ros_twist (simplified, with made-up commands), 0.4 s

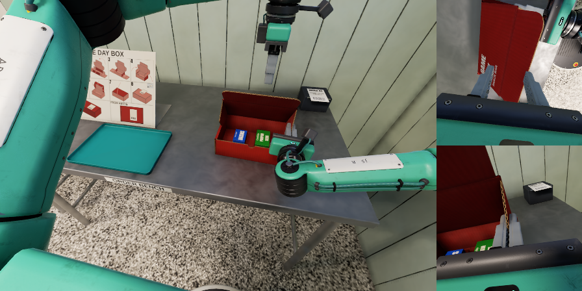R 635 -116 130, 100 -7 -3, -7 -100 -3, 2. L 641 -18 294, 0 0 -100, -100 2 0, 50. Base. Head 12 44. Camera 136 16 499, 70 15 -70, 21 -98 0

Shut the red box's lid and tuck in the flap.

right_twist: {linear: {x: 0.000, y: 0.000, z: 0.000}, angular: {x: 0.00, y: 0.00, z: 0.00}}
right_gripper: {position: 0.000}
left_twist: {linear: {x: 0.008, y: 0.000, z: -0.026}, angular: {x: 0.00, y: 0.00, z: 0.00}}
left_gripper: {position: 0.050}
cmd_vel: {linear: {x: 0.000, y: 0.000}, angular: {z: 0.000}}
head: {pan: 0.00, tilt: 0.00}
